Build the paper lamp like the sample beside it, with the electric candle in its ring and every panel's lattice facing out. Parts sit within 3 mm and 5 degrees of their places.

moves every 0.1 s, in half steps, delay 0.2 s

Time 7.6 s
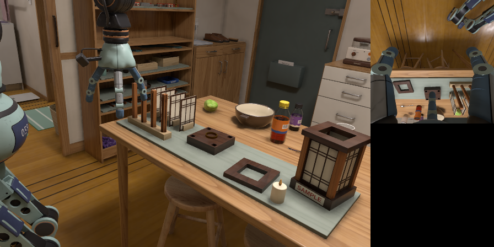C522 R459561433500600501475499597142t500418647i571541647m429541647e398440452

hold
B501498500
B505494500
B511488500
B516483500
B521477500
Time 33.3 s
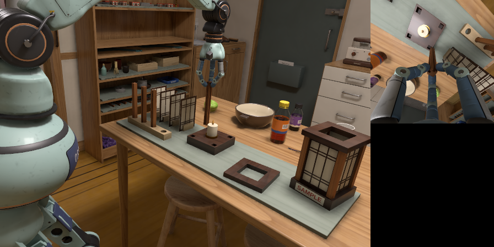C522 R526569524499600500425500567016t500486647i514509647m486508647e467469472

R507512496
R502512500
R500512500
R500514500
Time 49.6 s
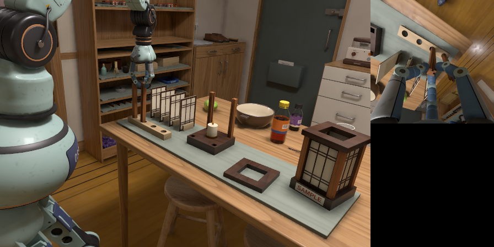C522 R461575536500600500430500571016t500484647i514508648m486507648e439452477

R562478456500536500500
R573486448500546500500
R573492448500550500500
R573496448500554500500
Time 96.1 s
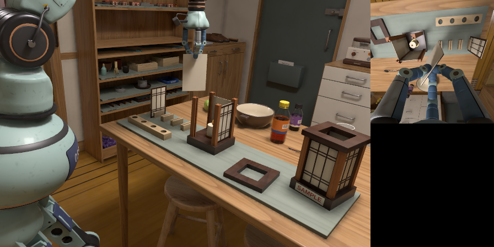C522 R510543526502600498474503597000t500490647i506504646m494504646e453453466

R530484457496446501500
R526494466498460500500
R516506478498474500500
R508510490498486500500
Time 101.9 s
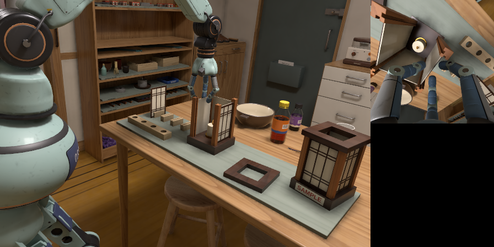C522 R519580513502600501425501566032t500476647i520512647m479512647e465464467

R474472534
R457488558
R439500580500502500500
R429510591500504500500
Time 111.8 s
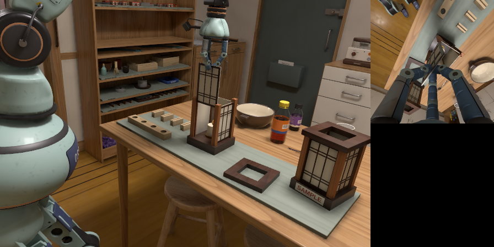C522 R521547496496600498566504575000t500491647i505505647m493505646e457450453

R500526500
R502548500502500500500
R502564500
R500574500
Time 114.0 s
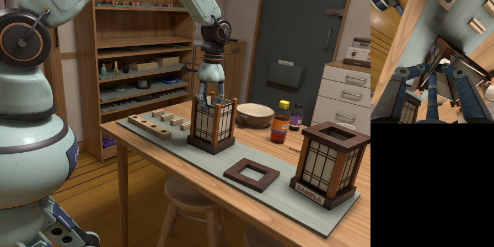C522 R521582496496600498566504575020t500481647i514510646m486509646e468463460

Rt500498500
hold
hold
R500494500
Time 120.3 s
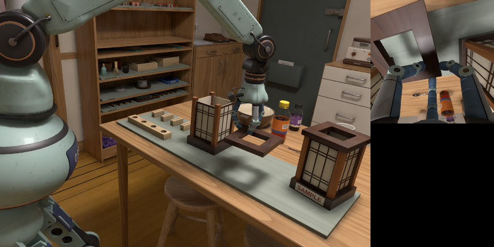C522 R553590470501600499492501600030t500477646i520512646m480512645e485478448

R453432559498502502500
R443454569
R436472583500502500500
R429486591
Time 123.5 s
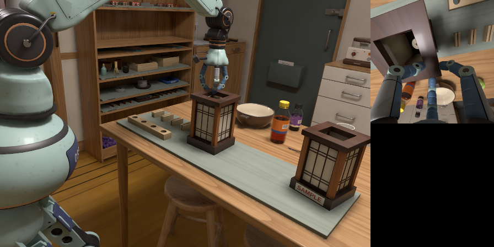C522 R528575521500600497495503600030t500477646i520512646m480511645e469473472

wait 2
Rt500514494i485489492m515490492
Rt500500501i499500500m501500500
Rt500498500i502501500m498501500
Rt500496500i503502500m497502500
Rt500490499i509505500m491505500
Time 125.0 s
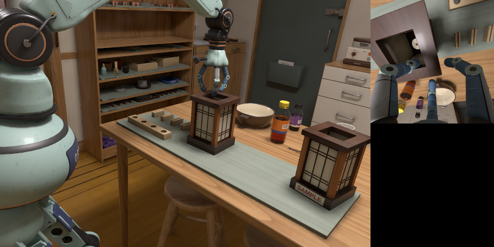C522 R528574521500600496495504600057t500464647i532518647m469518647e470473472

R468420476504502499500
R459422468504500499500
R456436466
R463460471502500502500
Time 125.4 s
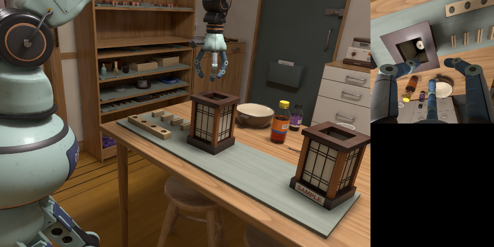C522 R524559518501600499496502600056t500464646i531518647m469518647e464463468

R475482481
R487496488
hold
R498500500
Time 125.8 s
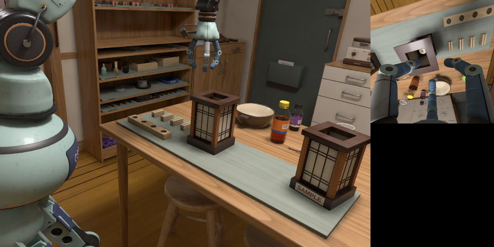C522 R517551512500600500496500600056t500464646i531518647m469518647e457453461

hold
R500500500
hold
hold
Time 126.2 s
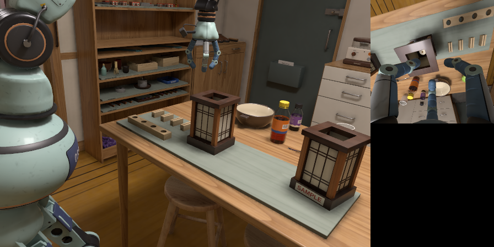C522 R516551512500600500496500600056t500464646i531518647m469518647e456452460

hold
hold
hold
hold
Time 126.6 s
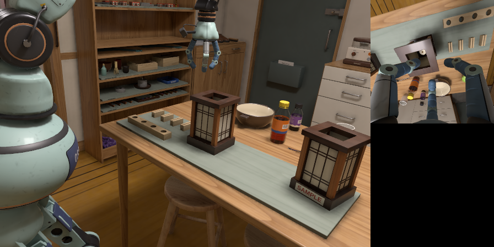C522 R517551512500600500496500600056t500464646i531518647m469518647e456453460

hold
hold
hold
hold
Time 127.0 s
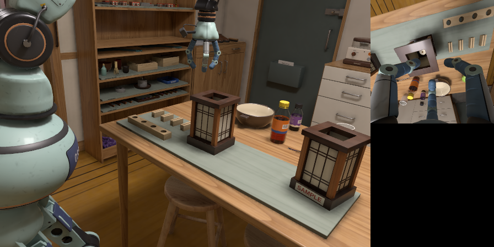C522 R517551512500600500496500600056t500464646i531518647m469518647e456453460

done
